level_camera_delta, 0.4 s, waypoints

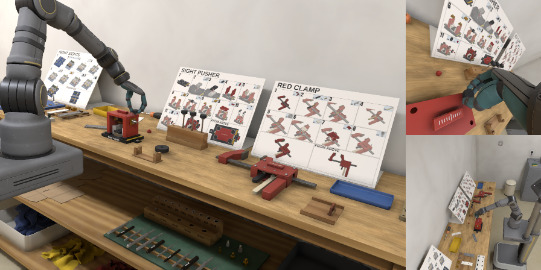R -237 305 1306, -2 100 0, 100 2 9, 16, tips 14 24 105, 20 54 105, 6 53 106. Base. Camera 422, 2 28 96, 100 -7 0

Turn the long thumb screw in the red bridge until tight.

R500499500499610499486t500519494i498491497m499490496 B500501500
